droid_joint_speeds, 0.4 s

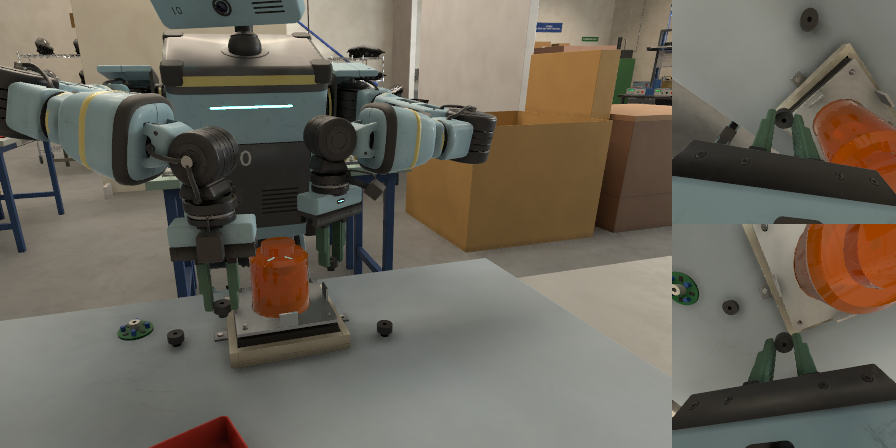R joints 118 23 -107 87 99 -77 -108, 528 -100 100, 0 1 -100, 17 99 1, 25. L joints 100 30 -84 112 -97 94 112, 419 93 101, -1 0 -100, 51 -86 0, 24. Torso joints 459. Base. Camera 1128 -97 404, -91 26 -31, 28 96 -1

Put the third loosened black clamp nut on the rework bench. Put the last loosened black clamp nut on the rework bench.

[0.03, 0.13, -0.16, 0.04, 0.03, 0.12, 1.95, 1.00, 0.01, 0.22, -0.11, -0.09, -0.03, -0.14, -2.12, 1.00, -0.001, 0.000, 0.000, 0.000]
